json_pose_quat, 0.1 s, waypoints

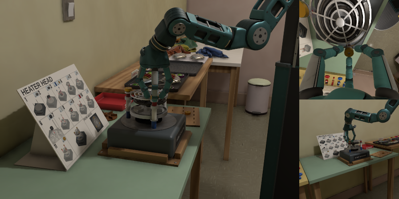R 475 -311 204, -1 1 -100, -14 99 1, 33, tips 0 -25 152, 22 13 152, -21 12 152. Base. Camera 1310 316 517, -75 -58 -30, -61 79 1
{"arm": {"position": [0.475, -0.311, 0.204], "rotation": [0.002, 0.071, -0.997, -0.004], "gripper": 0.033, "thumb": [0.000, -0.025, 0.152], "index": [0.022, 0.013, 0.152], "middle": [-0.021, 0.012, 0.152]}, "base": [0.000, 0.000, 0.000]}

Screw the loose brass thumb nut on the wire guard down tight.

{"arm": {"rotation": [-0.001, 0.358, -0.934, -0.001], "gripper": 0.034}}
